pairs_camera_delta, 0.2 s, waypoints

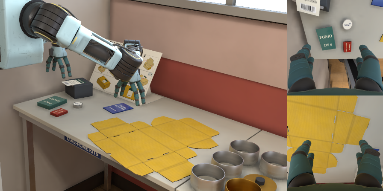R -61 10 1633, -6 94 34, -74 -27 62, 112, tips 19 -66 131, 19 66 131, -19 66 131, -19 -66 131. L -418 -116 1859, -6 94 34, 74 27 -62, 112, tips 19 66 131, 19 -66 131, -19 -66 131, -19 66 131. Base. Camera 1520, 6 -94 -35

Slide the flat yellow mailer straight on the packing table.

R: position x=+0 y=+0 z=+1 | L: position x=+0 y=+0 z=+1 | base forward=-13 left=-108 turn_left=+0.7
